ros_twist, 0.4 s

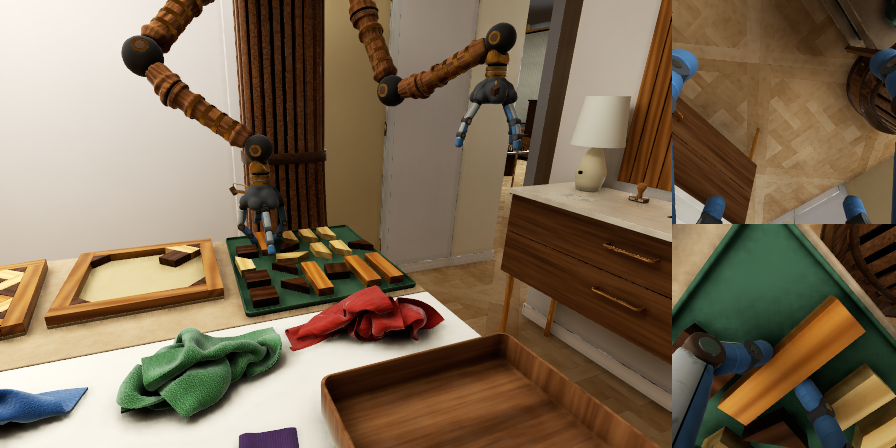R 437 -255 31, 0 0 -100, 11 99 0, 37, tips 0 -28 179, 144 0 160, 0 28 179, -140 0 163. L 680 392 337, 0 0 -100, 0 -100 0, 195, tips 0 110 179, 110 0 179, 0 -110 179, -110 0 179. Base. Camera 1557 -540 466, -85 41 -32, 43 90 1

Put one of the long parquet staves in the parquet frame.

right_twist: {linear: {x: 0.000, y: -0.002, z: 0.000}, angular: {x: 0.00, y: 0.00, z: 0.00}}
right_gripper: {position: 0.019}
right_thumb: {thumb_x: 0.000, thumb_y: 0.025, thumb_z: -0.015}
right_index: {index_x: -0.027, index_y: 0.000, index_z: 0.020}
right_middle: {middle_x: 0.000, middle_y: -0.038, middle_z: -0.023}
right_ring: {ring_x: 0.024, ring_y: 0.000, ring_z: 0.023}
left_twist: {linear: {x: 0.000, y: 0.000, z: 0.000}, angular: {x: 0.00, y: 0.00, z: 0.00}}
left_gripper: {position: 0.195}
left_thumb: {thumb_x: 0.000, thumb_y: 0.000, thumb_z: 0.000}
left_index: {index_x: 0.000, index_y: 0.000, index_z: 0.000}
left_middle: {middle_x: 0.000, middle_y: 0.000, middle_z: 0.000}
left_ring: {ring_x: 0.000, ring_y: 0.000, ring_z: 0.000}
cmd_vel: {linear: {x: 0.000, y: 0.000}, angular: {z: 0.000}}
